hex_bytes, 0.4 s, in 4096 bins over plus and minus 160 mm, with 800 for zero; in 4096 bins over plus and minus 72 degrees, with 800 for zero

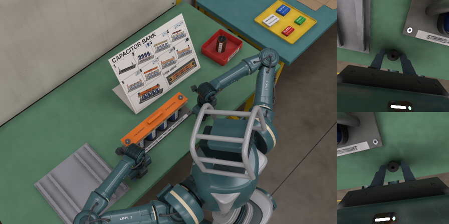R 140 1376 812, 1 100 0, 70 0 71, 43. L -143 1378 536, -1 100 -1, 72 2 70, 45. Base. Camera 1394, -1 85 52, 100 1 0

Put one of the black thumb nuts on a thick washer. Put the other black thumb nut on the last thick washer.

800800800800800800FF8800800800800800800FF9800800800
